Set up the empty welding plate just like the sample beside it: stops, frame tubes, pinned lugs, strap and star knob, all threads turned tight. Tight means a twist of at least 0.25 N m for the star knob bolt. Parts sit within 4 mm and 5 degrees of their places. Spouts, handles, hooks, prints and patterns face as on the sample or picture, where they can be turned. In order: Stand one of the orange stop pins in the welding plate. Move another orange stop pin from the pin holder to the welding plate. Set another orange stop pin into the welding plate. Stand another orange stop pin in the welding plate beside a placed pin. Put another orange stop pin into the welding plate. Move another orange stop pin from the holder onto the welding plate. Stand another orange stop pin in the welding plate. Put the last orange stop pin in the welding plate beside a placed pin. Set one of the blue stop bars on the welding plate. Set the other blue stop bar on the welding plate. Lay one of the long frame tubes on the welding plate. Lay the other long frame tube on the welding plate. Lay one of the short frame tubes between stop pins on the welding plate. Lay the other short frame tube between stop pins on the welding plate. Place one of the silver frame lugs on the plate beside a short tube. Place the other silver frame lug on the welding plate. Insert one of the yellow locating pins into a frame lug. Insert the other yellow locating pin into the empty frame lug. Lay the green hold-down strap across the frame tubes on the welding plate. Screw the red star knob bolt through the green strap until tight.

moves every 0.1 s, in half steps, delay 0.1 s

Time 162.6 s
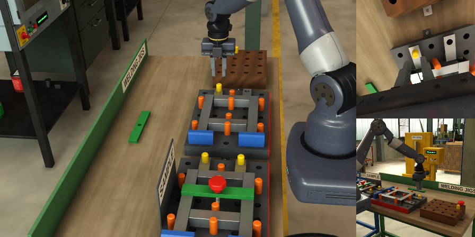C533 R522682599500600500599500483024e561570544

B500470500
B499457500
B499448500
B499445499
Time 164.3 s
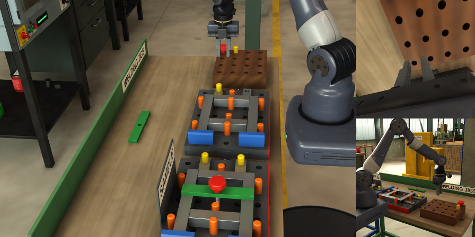C533 R529682638500600500599500483024e568570583

R515482532500460500500
R519486541500446500500
R522492546500438500500
R523496549500438500500
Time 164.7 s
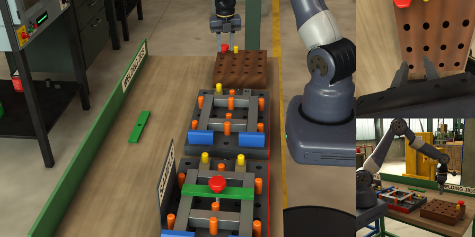C533 R533678646500600500598500518035e571572587

R521498548500438500500
R520498549502436501500
R521500548502436501500
R523500549501436498500
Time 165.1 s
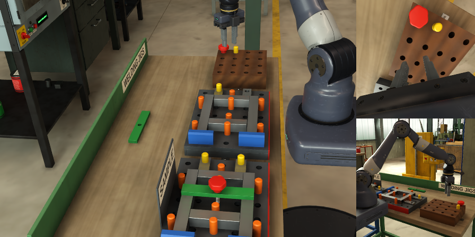C533 R538678657499600500579501562035e572576593

R523502549501438498500
R521506548500438500500
R520514546500440500500
R517524543502444501500
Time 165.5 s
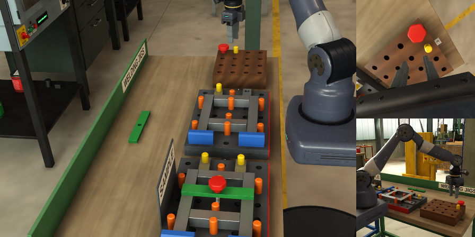C533 R542680668500600500542500591035e573581600

R515530529502460501500
R509532515500478500500
R503518507500490500500
R502506501
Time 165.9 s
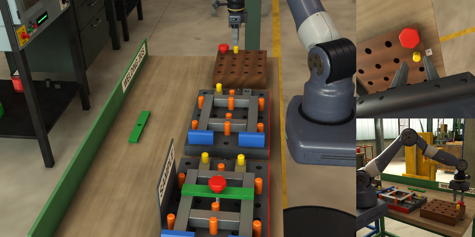C533 R545686674500600499517501599035e573586605

hold
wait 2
R499498497
R501498496
R501498496
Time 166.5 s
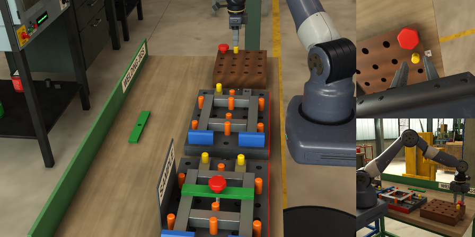C533 R545687674500600500517500599035e573586605

hold
hold
R500514500501500498500
R502530501
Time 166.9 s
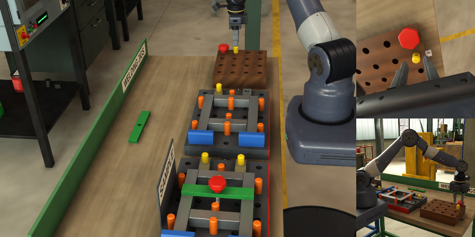C533 R545688674500600500517500599035e573586605

R500536500
R501530498502500501474
R501518498
R501508498
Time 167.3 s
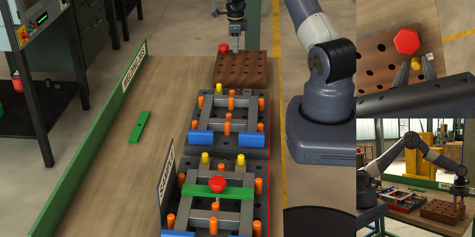C533 R545694674500600501517499599021e572589607

hold
hold
hold
R501482498
R501460498
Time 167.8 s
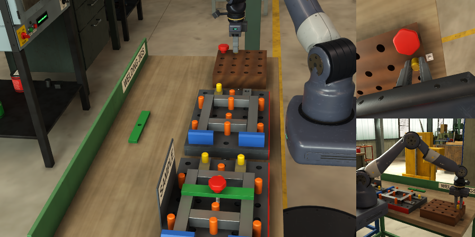C533 R545693674500600501517499599018e572589606

R499444497
R500442493
R501452469
R502468439
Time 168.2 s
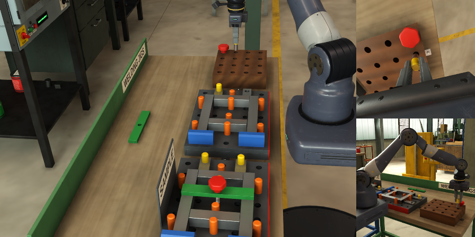C533 R545683673500600501517499599018e573584603

R501482415
R503490401
R504494395
R503496394
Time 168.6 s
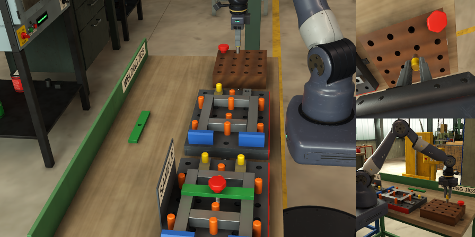C533 R545679651500600501517499599018e576570588

R504500395
R503500394
R503500394
R504500395
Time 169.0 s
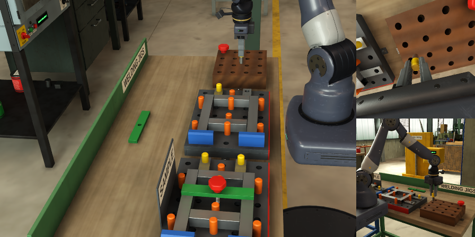C533 R546679630500600501517499599018e577564577

R504502395
R503506397
R503512401
R503520408
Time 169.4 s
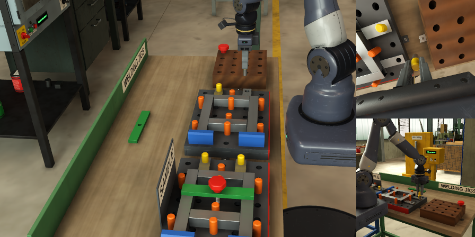C533 R546681607500600501517499599018e581558564

R502526432
R501528462
R500518486
hold
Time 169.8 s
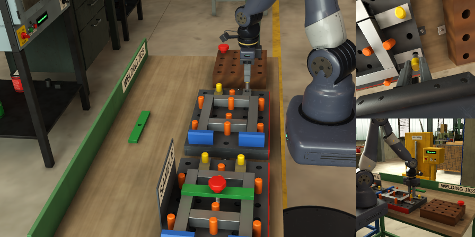C533 R546686595500600501517499599018e580557560

hold
R502498501
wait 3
R501500503
hold
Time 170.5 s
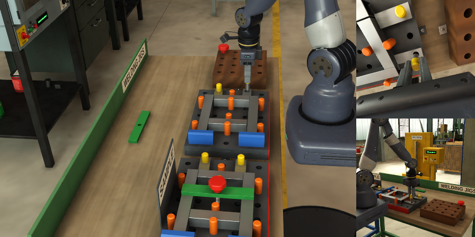C533 R547686595500600501517499599018e580557560

hold
hold
R500506500
R497514501498500499500
R498518499
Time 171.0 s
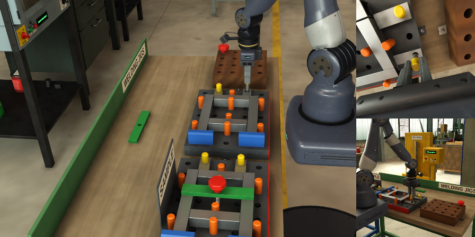C533 R546688595500600501517499599018e579557561

R501516498
R502518497
R501520498
R500522500
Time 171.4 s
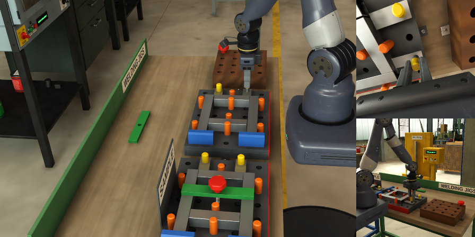C533 R546692595500600500517500599018e575560565

R500522500
R500514500
R500504500
hold
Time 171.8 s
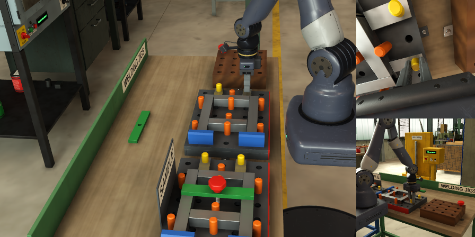C533 R546696595500600500517500599018e573561567

hold
R500502500500500500510
R500502500500500500506
hold
hold
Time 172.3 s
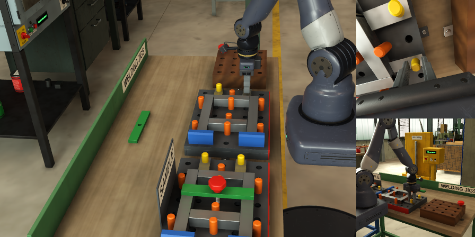C533 R546696595500600500517500599024e573561567

R500488500500500500522
R500468500
R498458499500498500500
R491458496500494500500
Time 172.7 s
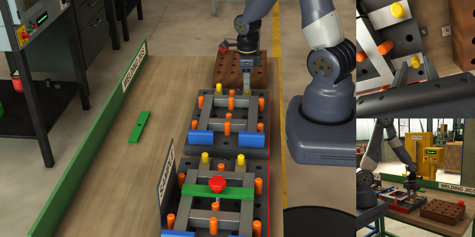C533 R546690595500600500516500599043e576559563

R469468489500486500500
R439478479500472500500
R418486472500460500500
R407492470500454500500
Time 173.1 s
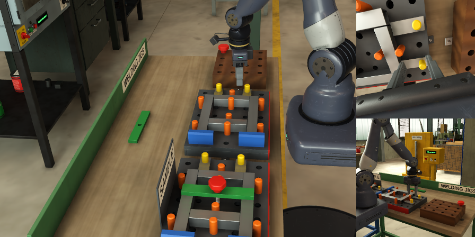C533 R536685591501600500500500600046e576558559

R406496469500454500500
R403498469499454502500
R406498469499454502500
R404500468499454502500
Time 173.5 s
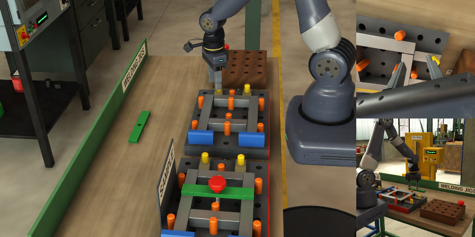C533 R515684585501600501466500594046e566561558

R402500467499454502500
R403500469499454502500
R403498469500454500500
R406498469500454500500
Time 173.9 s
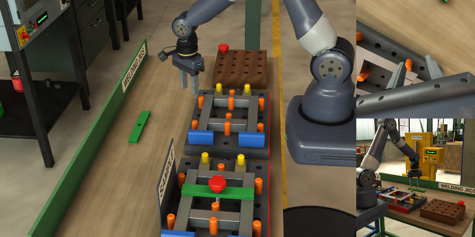C533 R491685576501600501432500573046e550569556

R406500469499454502500
R406502469499454502500
R406510469499454502500
R407518470499456502500
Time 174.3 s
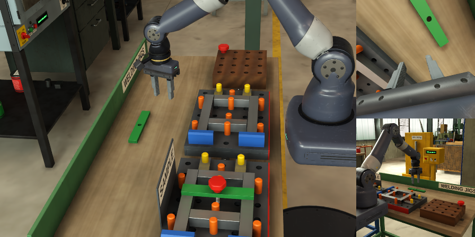C533 R469686569501600500410500545046e538578553

R413534472499460502500
R427554476500464500500
R451560484500476500500
R474552492499488502500
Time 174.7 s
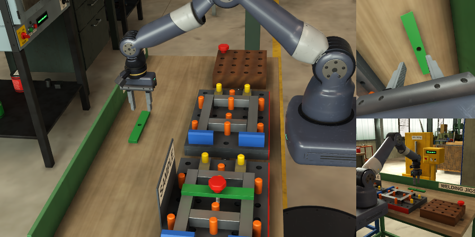C533 R454695564501600500402501521046e527590552

R494532498
R502512501
hold
hold
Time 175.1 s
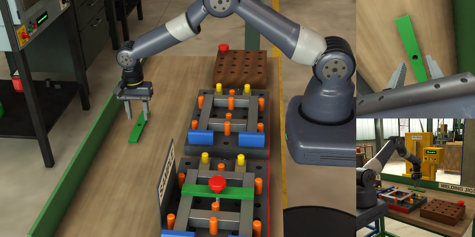C533 R452701564500600500402501518046e523596552

hold
hold
hold
R503496499
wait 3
R503516499502498501500
R503532499
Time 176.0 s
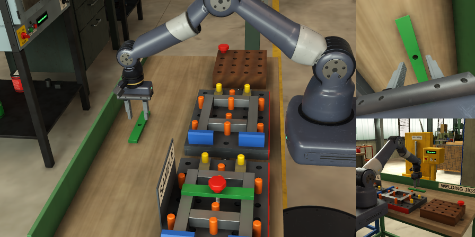C533 R452701564500600500402500518046e523596552

R503538499
R503532499499500502474
R503520499
R502508501
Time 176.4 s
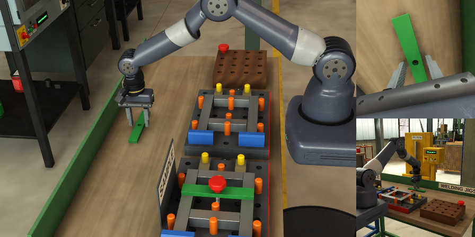C533 R452709563500600500402500517036e521600552

R502502501
hold
hold
R503480499
R504456501500502500500
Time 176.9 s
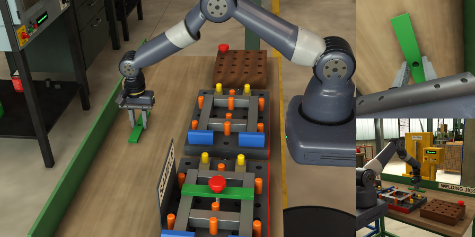C533 R452709563499600500402499518030e521600552

R516424501500510500500
R534406499500518500500
R557410497500532500500
R579428497500544500500
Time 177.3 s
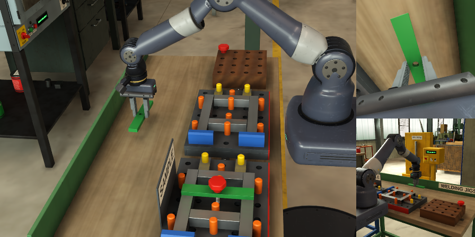C533 R457693563499600500404499528030e531585551

R593452497500552500500
R603468496500558500500
R608482497500562500500
R608492497500564500500
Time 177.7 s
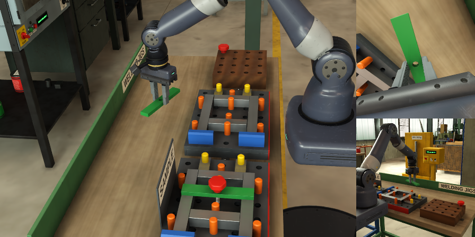C533 R478684562499600500424499565030e546570549

R608498497501562498500
R610498496501562498500
R609498495500562500500
R606498496498562499500
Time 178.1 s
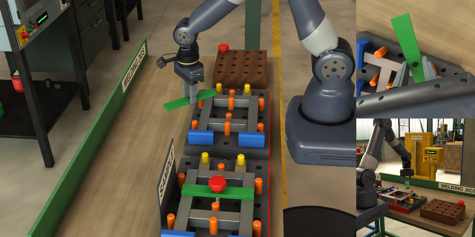C533 R502684561499600501463499593030e561562548

R606502496498562499500
R600508497500558500500
R578512498500544500500
R549514499500528500500
